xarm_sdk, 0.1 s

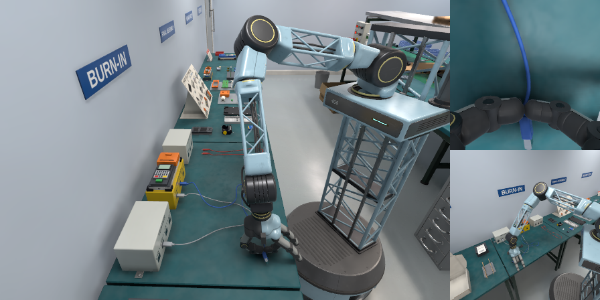R 660 204 7, -8 7 -99, -87 48 10, 0, tips 0 -13 158, 30 111 167, 0 9 160, -30 110 167. Base. Camera 990 620 756, -35 -76 -55, -90 43 -2
arm.set_servo_cartesian([660.4, 203.7, 7.0, 174.1, 1.2, -118.8])
arm.set_gripper_position(0)
arm.move_thumb(0.0, -13.0, 157.6)
arm.move_index(30.3, 110.6, 167.4)
arm.move_middle(0.0, 9.2, 159.9)
arm.move_ring(-30.3, 110.5, 167.4)
base.move(0.0, 0.0, 0.0)

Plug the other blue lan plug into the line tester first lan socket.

arm.set_servo_cartesian([662.5, 203.6, 5.8, 173.3, 1.1, -118.9])
arm.move_thumb(0.0, -11.7, 156.5)
arm.move_index(30.3, 111.2, 167.3)
arm.move_middle(0.0, 6.0, 158.4)
arm.move_ring(-30.3, 111.1, 167.3)
base.move(0.2, 0.0, 0.0)
